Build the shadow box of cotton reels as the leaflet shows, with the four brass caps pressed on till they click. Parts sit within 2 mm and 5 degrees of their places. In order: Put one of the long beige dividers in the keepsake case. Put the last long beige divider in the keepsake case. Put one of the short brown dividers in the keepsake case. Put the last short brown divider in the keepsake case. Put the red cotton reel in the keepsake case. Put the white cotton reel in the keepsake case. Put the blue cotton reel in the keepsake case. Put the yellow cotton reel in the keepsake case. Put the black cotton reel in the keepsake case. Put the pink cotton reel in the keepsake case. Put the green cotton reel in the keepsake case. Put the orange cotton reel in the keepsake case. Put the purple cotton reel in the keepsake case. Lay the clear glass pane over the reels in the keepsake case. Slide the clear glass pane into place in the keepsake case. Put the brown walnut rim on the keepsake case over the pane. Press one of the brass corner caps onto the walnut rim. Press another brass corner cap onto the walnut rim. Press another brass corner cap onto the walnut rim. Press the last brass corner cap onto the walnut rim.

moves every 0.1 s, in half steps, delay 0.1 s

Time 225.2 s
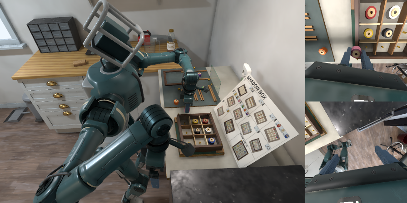C542 R498634323501600500483500401110e436614295 L541684432500600500479500402030e536638509

L524500403501484498500
L524500403500484500500
L526500403498486499500
L525502405498486499500
L523506411498486499500
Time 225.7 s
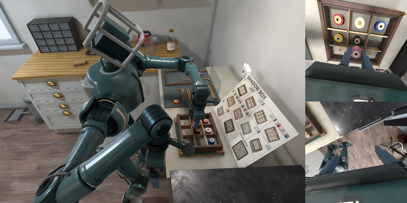C542 R498634323501600500483500401110e436614295 L547684405499600500493500400030e541637481

L519514426499488498500
L514524450499492498500
L510528472
L505524489498498499500
L502516499
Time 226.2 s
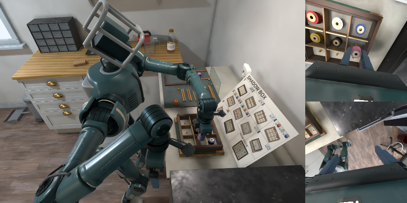C542 R498634323501600500483501401110e436614295 L551689390500600500501500400030e538638464

hold
hold
hold
L499508502
L501518502
L502524501
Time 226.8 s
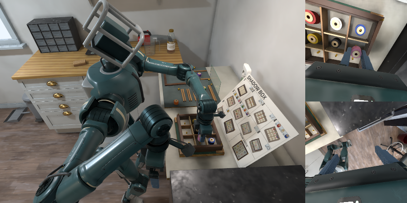C542 R498634323501600500483501401110e436614295 L551691390500600500501500400030e538639464

L502524501
L500522500
L500520500
L500518500
L500514500
